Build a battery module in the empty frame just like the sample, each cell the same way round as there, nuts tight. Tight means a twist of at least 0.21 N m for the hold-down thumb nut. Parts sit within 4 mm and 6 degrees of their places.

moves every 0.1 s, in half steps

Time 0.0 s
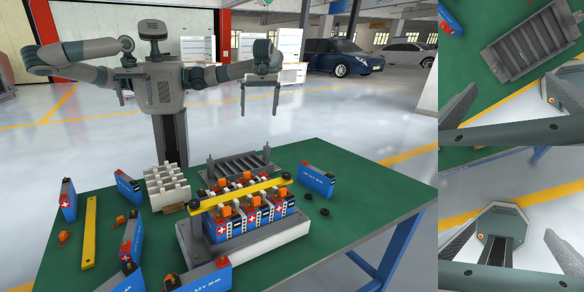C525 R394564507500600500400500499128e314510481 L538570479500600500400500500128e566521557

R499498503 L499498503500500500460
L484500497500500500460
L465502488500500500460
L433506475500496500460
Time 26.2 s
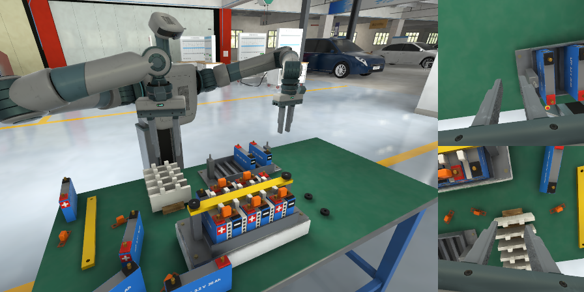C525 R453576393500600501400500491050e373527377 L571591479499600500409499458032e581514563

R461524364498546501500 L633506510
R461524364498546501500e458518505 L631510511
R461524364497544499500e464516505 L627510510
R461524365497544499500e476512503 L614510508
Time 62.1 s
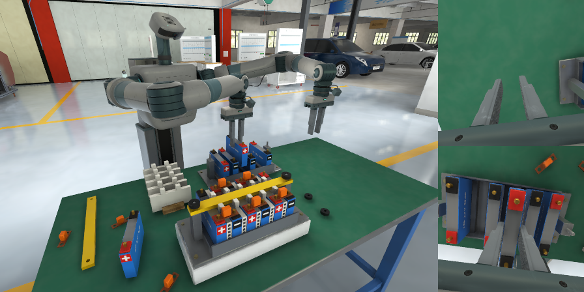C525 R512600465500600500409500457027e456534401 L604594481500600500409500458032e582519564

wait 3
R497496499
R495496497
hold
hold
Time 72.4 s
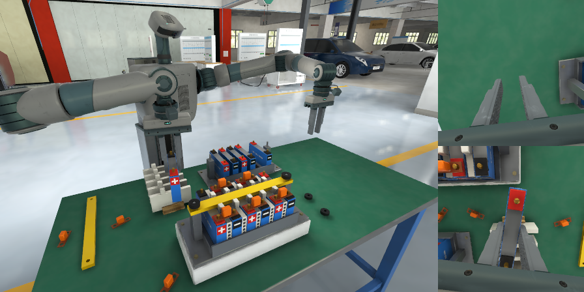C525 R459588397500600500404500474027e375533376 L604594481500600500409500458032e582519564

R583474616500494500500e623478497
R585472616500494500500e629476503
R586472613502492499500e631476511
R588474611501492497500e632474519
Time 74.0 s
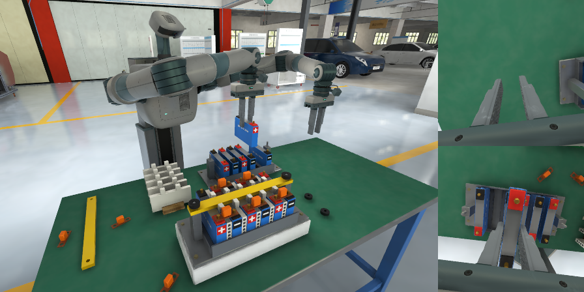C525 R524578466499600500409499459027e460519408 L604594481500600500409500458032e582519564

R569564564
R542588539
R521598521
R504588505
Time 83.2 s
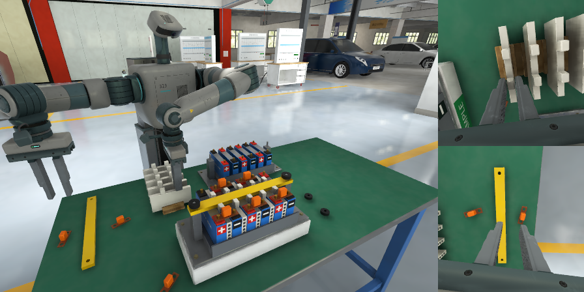C525 R382594371500600500405500469032e307540410 L456615408500600500458500591012e519528462

hold
hold
L501476502
L501452504500502500500e497470503
L501418504500508500500e499448509
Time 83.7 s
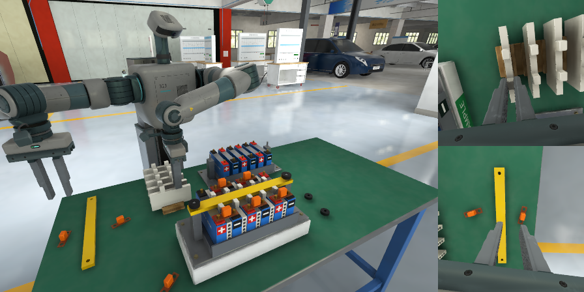C525 R382594371500600500405500469032e307540410 L456612408500600500459499591012e519527463

L504392507500516500500
L511376513500536500500
L520372523500554500500
L534378535500570500500
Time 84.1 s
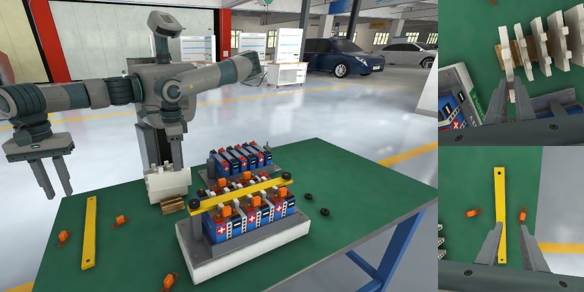C525 R382594371500600500405500469032e307540410 L457594410500600500475500597012e521516466

L549388549500578500500e549448541
L567408565500580500500
L579430578500580500500
L590456585500580500500
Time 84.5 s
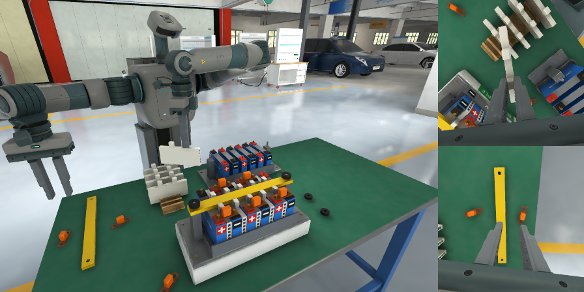C525 R382594371500600500405500469032e307540410 L465578418500600500515500599012e533508474

L594478590502582499500
L597494593502582499500e599522573
L597506593502582499500e596528578
L597514595502580499500e594534583
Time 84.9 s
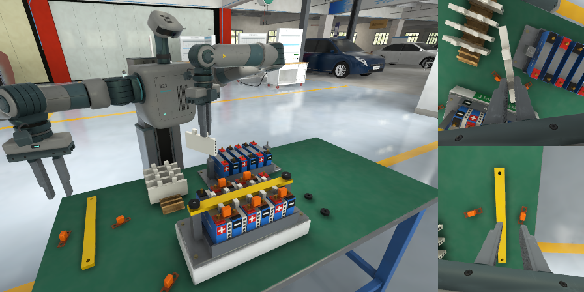C525 R382594371500600500405500469032e307540410 L483575434500600499564500577012e550511487

L594524592502576499500e590544585
L585532582502562499500e578542580
L570542568500546500500
L546544546500526500500
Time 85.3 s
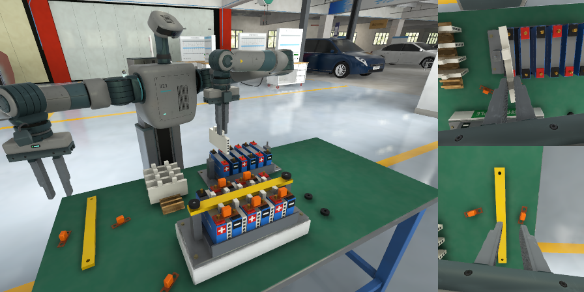C525 R382594371500600500405500469032e307540410 L498580448500600500588500547012e564518501

L523542526
L508528512502504499500
hold
hold
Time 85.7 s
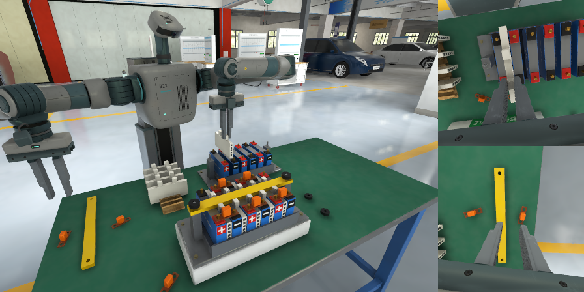C525 R382594371500600500405500469032e307540410 L501586451500600500591500542012e567522504

hold
hold
L501510502498500501500
L500520500
L498528501
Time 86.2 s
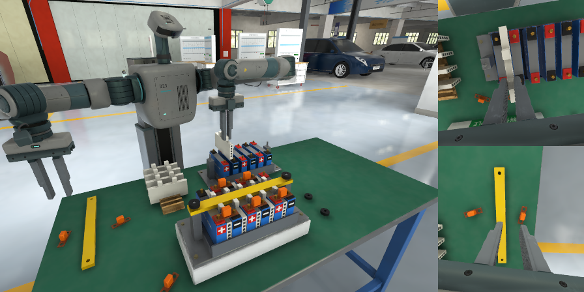C525 R382594371500600500405500469032e307540410 L501587451500600500591500542012e567523504

L499526503
L499526503
L501524502
L501532502
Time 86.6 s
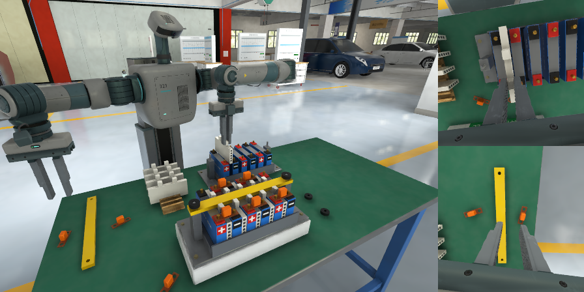C525 R382594371500600500405500469032e307540410 L501592451500600500591500542012e567526504

L499542504
L499554504
L499560504
L501560502
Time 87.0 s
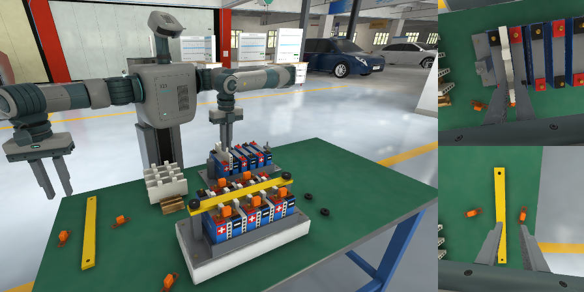C525 R382594371500600500405500469032e307540410 L501600451500600500591500542012e568532503

L501556502
L501544502
L501530502
L499516504
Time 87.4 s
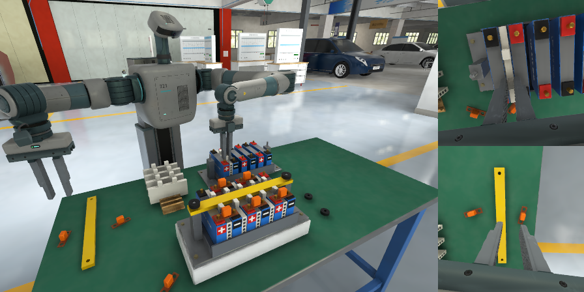C525 R382594371500600500405500469032e307540410 L501609451500600500591500542012e568538503

hold
hold
L501500504499502498510
L501496502500502500509
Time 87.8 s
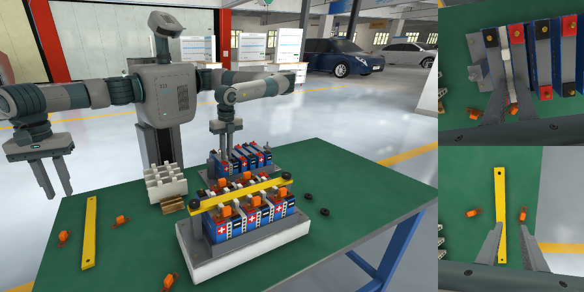C525 R382594371500600500405500469032e307540410 L501610451500600500591500542022e568538503

L501478502e497480499
L498454501498498501500
L489428499498490501500
L473414494500480500500
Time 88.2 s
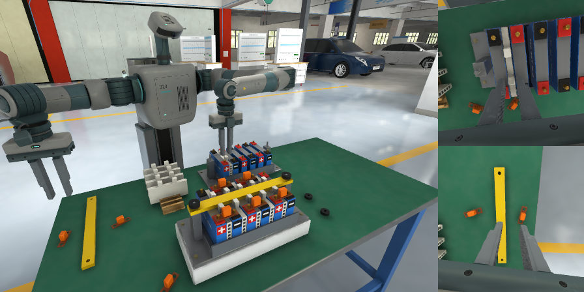C525 R382594371500600500405500469032e307541410 L500602450500600499590500544021e568534503

L441420481500454500500
L411436470500428500511
L385460461500408500500
L373478457500398500500e403458401
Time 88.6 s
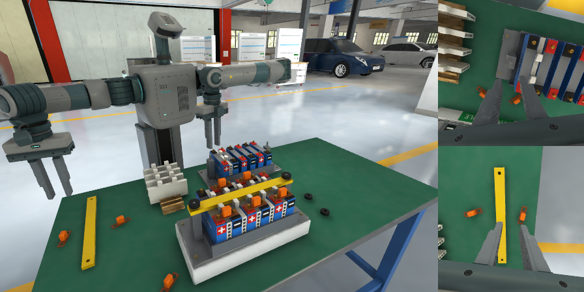C525 R382594371500600500405500469032e307541410 L488592446500600499570500571032e559525492

L368494456500392500500e395468401
L368504454500390500500e388474406
L368516454500390500500e386484413
L370526455499392503500e387496421
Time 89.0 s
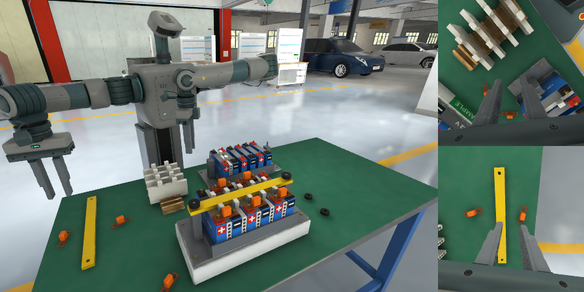C525 R382594371500600500405500469032e307540410 L463593436501600501506499600032e540519476

L384542459498402501500e394508431
L401556466498416501500e408522443
L434560479498442501500e437528461
L463552489499466503500
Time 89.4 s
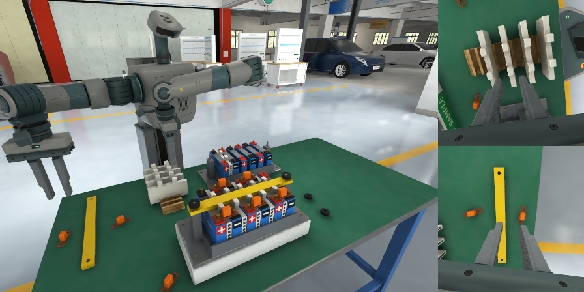C525 R382594371500600500405500469032e307540410 L448601431501600501464500593032e524521466

L487534498
hold
L499504503498500501500
hold
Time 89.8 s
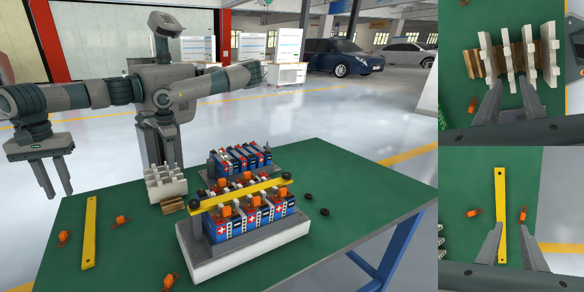C525 R382594371500600500405500469032e307540410 L446606430500600500458500591032e523524464

hold
hold
L501516504
L499534504
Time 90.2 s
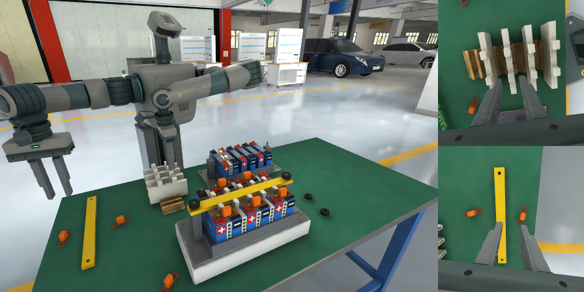C525 R382594371500600500405500469032e307540410 L446607430500600500458500591032e523524464

L499548504
L499546504
L501536504
L501522504
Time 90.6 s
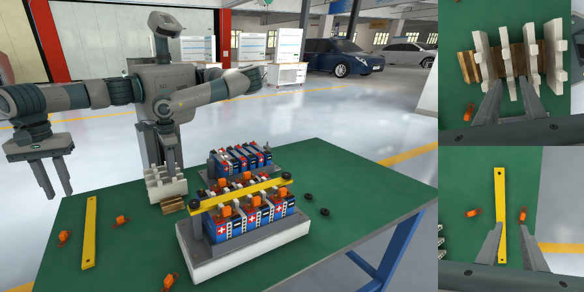C525 R382594371500600500405500469032e307540410 L446614430500600500458500591032e522529464

hold
L501504502499500498468
L499498503
hold
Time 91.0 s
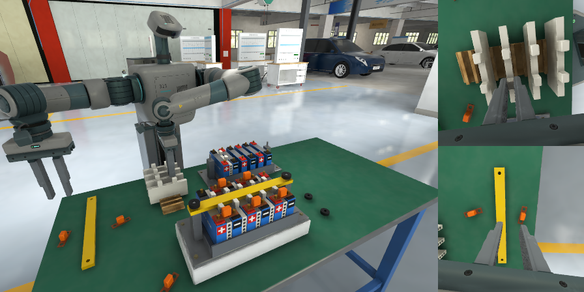C525 R382594371500600500405500469032e307540410 L446615430501600500458500591012e522530463

L501496502
hold
hold
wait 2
L499474504
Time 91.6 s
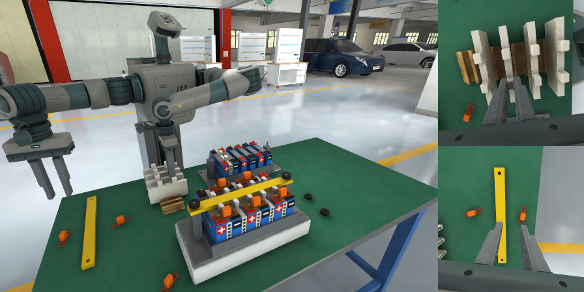C525 R382594371500600500405500469032e307540410 L446615430501600500458500591012e522530463

L501450504498502501500
L508414506498508501500
L520390510501518502500e519434521
L542380518501538502500e540434533
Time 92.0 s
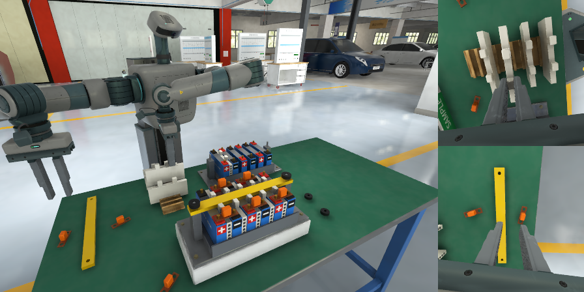C525 R382594371500600500405500469032e307540410 L448601431500600500464500593012e524523465

L565386527500556500500
L587400537500572500500
L604414542502578499500
L613426546502580499500
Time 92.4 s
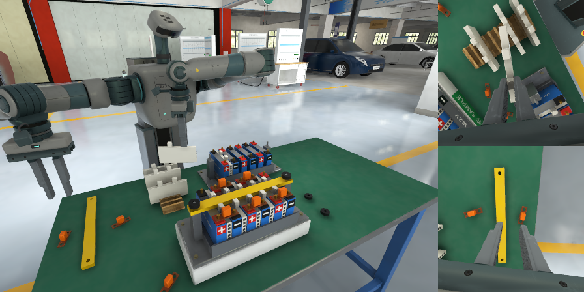C525 R382594371500600500405500469032e307540410 L462584437500600500504500600012e536515474

L618436546502582499500
L620444548500582500500
L623452551499582498500e591506587
L628460552499582498500e588512592
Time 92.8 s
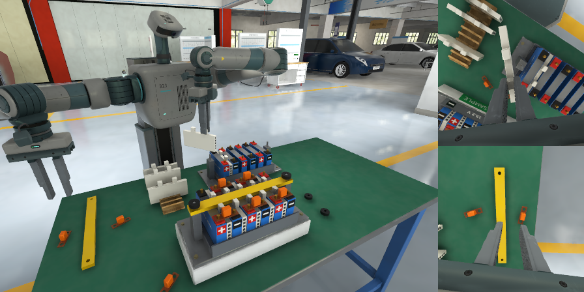C525 R382594371500600500405500469032e307540410 L480576443499600500545501589012e553515488

L628470552501582497500e582516593
L625488550502580499500
L618508548502574499500
L597538540500560500500
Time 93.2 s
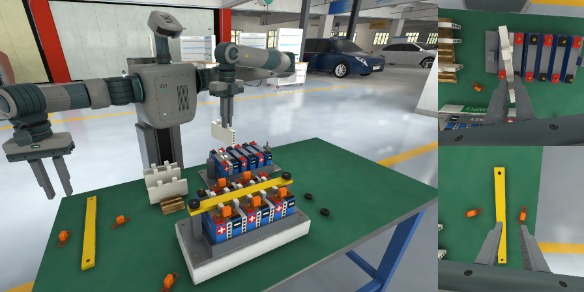C525 R382594371500600500405500469032e307540410 L504574452499600500583501556012e567520505

L572560529500544500500
L542566518499526498500
L519556508
L506534504
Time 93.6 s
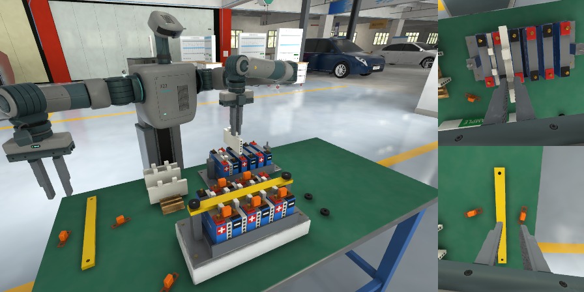C525 R382594371500600500405500469032e307540410 L511584455500600500591500542012e572529512

L501514504500502500500
hold
hold
L499498503
hold
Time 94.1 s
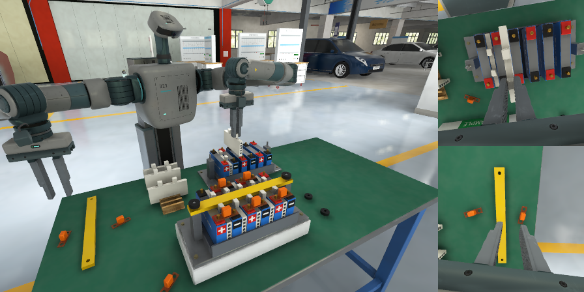C525 R382594371500600500405500469032e307540410 L511585455500600500591500542012e573531512

hold
hold
L499500503
hold
hold
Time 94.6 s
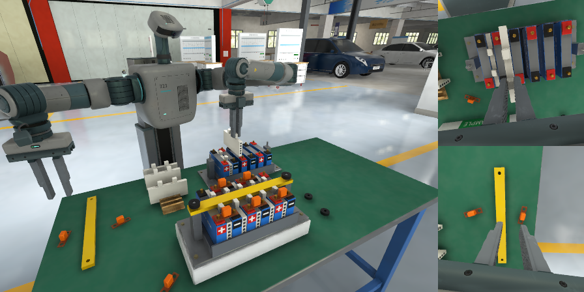C525 R382594371500600500405500469032e307540410 L511586455500600500591500542012e573531512

L499510503
L499522503
L499528503
L499528503
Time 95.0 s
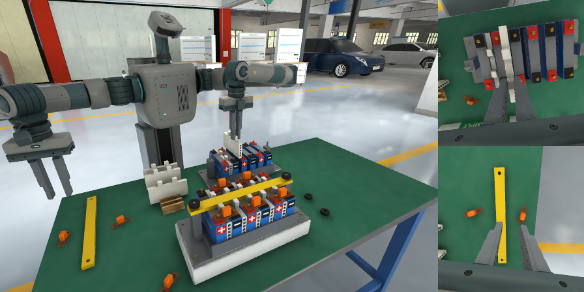C525 R382594371500600500405500469032e307540410 L511589455500600500591500542012e573533512

L499524503
L499524504
L499532504e499516498
L501542504
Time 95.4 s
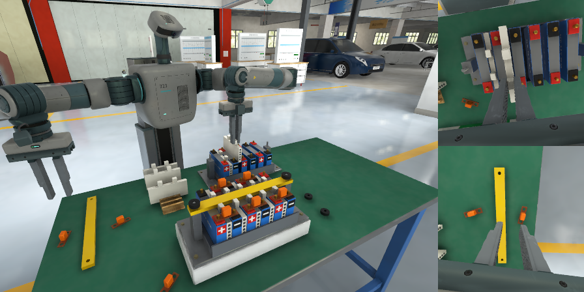C525 R382594371500600500405500469032e307540410 L510593455500600500591500542012e573536512

L501554502
L501562502
L501560502
L499554504
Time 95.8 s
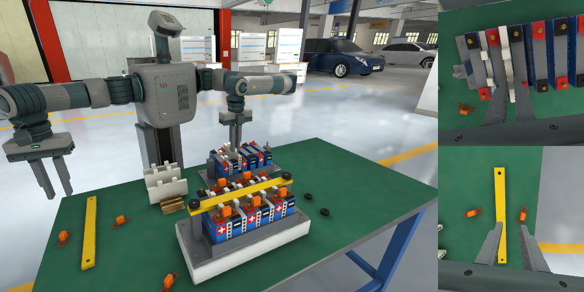C525 R382594371500600500405500469032e307540410 L511603455500600500591500542012e573542512

L499542504
L499530503
L501518502
hold
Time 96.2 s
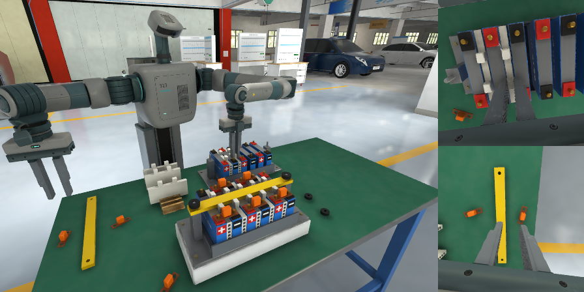C525 R382594371500600500405500469032e307540410 L510609455500600500591500542012e573546512

hold
hold
L501500504499500498510
L501496504500500500509
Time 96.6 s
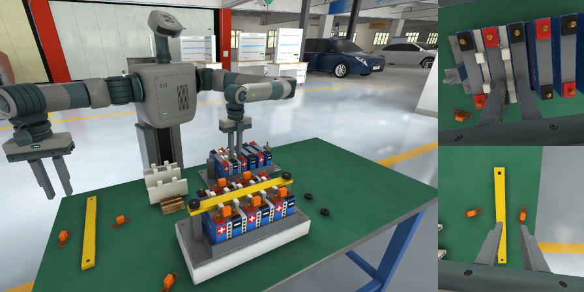C525 R382594371500600500405500469032e307540410 L511610455500600500591500542023e573546512

L499476504
L497454503500498500500
L487430500500494500500
L472418496500486500500
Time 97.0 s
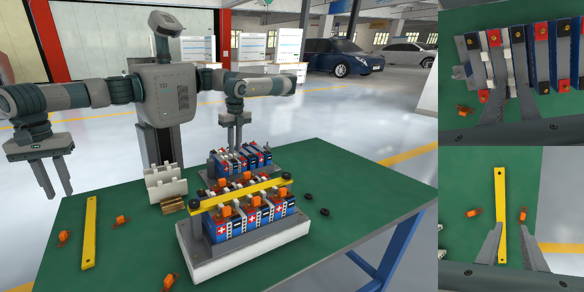C525 R382594371500600500405500469032e307540410 L509602455500600500590500543021e573542511

L438422490500464500500e465440444
L407438484500442500511
L380458479500424500500
L367474477500414500500
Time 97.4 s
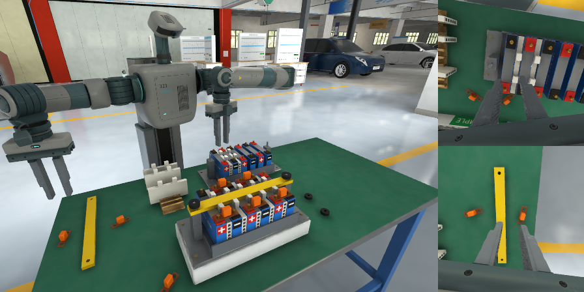C525 R382594371500600500405500469032e307540410 L494592451500600500571500571032e566533500

L363488479500410500500
L362496477500408500500
L362504477499408503500
L361510477499406503500
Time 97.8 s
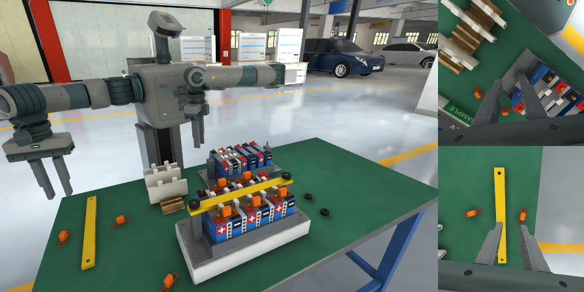C525 R382594371500600500405500469032e307540410 L473592447501600500531499595032e550528482

L363518479498406501500e389484416
L365528478498408501500
L378542480498418501500
L396554483499432503500
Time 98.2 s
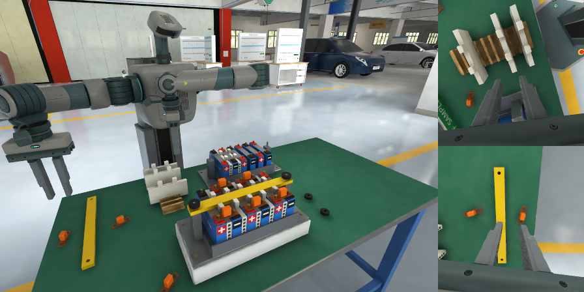C525 R382594371500600500405500469032e307540410 L451596443501600500479500598032e531526469

L429556489499454503500
L461550496
L483532499498490501500
hold
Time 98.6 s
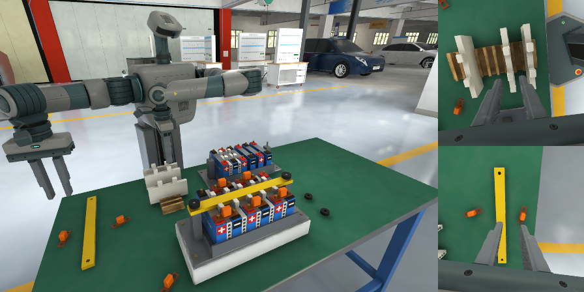C525 R382594371500600500405500469032e307540410 L441605441500600500459500591032e523531464

hold
hold
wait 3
L501498504
L503498503
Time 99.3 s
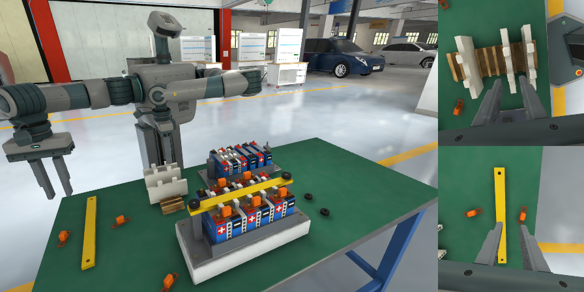C525 R382594371500600500405500469032e307540410 L441605441500600500459500591032e523531463

hold
hold
hold
L499518503
L497536503501498502500
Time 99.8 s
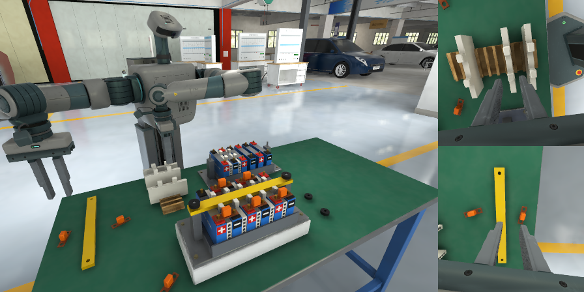C525 R382594371500600500405500469032e307540410 L441606441500600500459500591032e523532464

L497550503
L499548503
L501536502
L501522502
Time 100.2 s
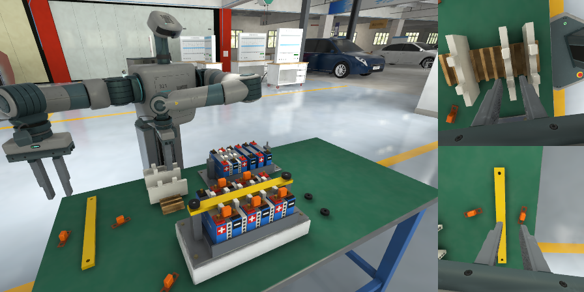C525 R382594371500600500405500469032e307540410 L441614441499600500458499591032e523537463

hold
L499504504500500500468
L501500504
L501496504
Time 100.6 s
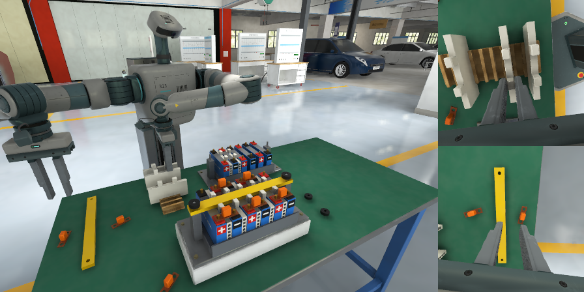C525 R382594371500600500405500469032e307540410 L441616441499600500458500591015e523538463

hold
hold
hold
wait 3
L499476503
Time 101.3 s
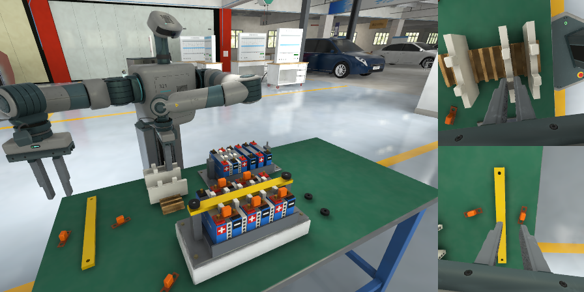C525 R382594371500600500405500469032e307540410 L441615441499600500458499591012e523538463

L501450504
L513420508500494500500
L532402515500484500500e528432521
L561400527500464500500
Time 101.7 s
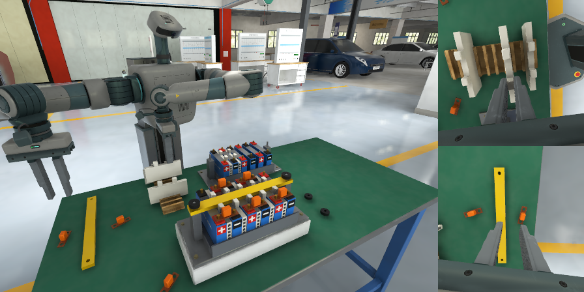C525 R382594371500600500405500469032e307540410 L443605442499600500455500589012e525531465

L587408537500446500500
L607422546500430500500
L617432551502422499500
L622442553502418499500
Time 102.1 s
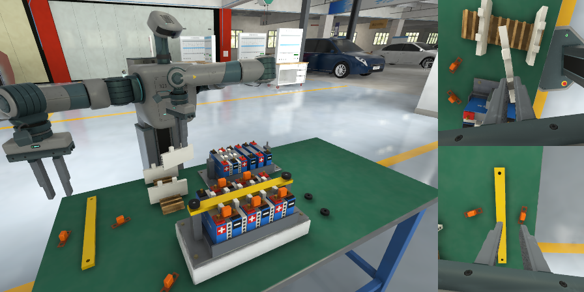C525 R382594371500600500405500469032e307540410 L459591449499600500426500568012e540520476

L625448555502418499500
L626454554502418499500
L627458556502418499500
L629462555502418499500
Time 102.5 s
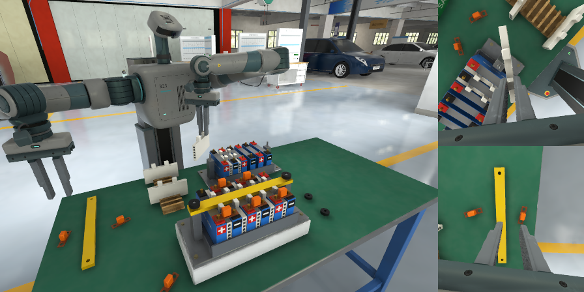C525 R382594371500600500405500469032e307540410 L480582457499600500403499526012e557514494

L630466557501418497500
L631474557501418497500e575480636
L629484555499422498500
L614506550500438500500
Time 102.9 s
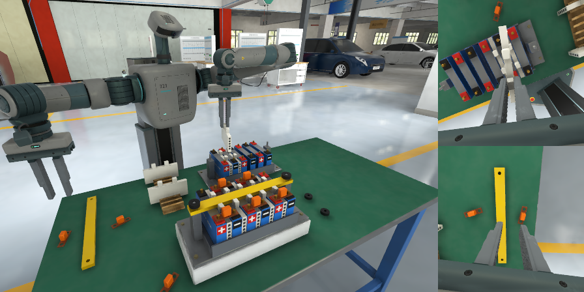C525 R382594371500600500405500469032e307540410 L502578466500600500402500478012e571511517

L593526542500456500500
L559542527502474499500
L530544516
L511530507
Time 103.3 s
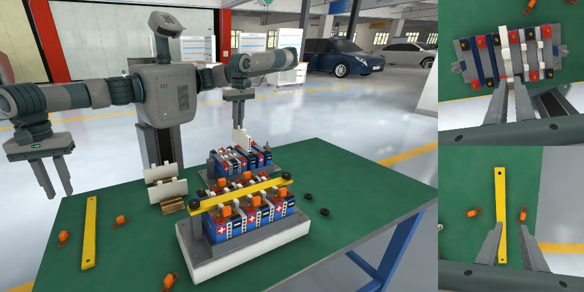C525 R382594371500600500405500469032e307540410 L515584472499600500409500458012e577515530

hold
hold
hold
hold
